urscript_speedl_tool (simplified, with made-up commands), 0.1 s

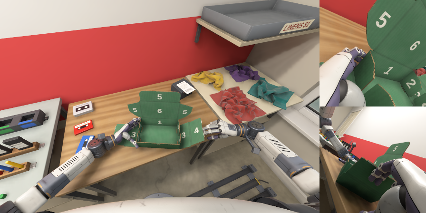R 242 580 296, -76 64 5, -64 -77 4, 58, tips 15 10 125, 24 83 126, 7 83 126, -10 40 66, -22 39 59. L -100 600 323, 97 22 -4, -5 3 -100, 96, tips 15 34 109, 21 -128 109, 4 -128 111, -13 -124 110, -28 -119 90. Base. Camera 1380, 0 76 65, 100 0 0

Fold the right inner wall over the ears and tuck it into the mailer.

right: speedl(in_tool([0.001, 0.114, 0.124, -0.06, 0.01, 0.00]), a=5)
right: rq_move(101)
right: set_thumb([0.000, 0.000, 0.000])
right: set_index([0.000, 0.000, 0.000])
right: set_middle([0.000, 0.000, 0.000])
right: set_ring([0.000, 0.000, 0.000])
right: set_little([0.000, 0.000, 0.000])
left: speedl(in_tool([0.000, 0.000, 0.000, 0.00, 0.00, 0.00]), a=5)
left: rq_move(0)
left: set_thumb([0.000, 0.000, 0.000])
left: set_index([0.000, 0.000, 0.000])
left: set_middle([0.000, 0.000, 0.000])
left: set_ring([0.000, 0.000, 0.000])
left: set_little([0.000, 0.000, 0.000])
set_base([0.000, 0.000, 0.00])
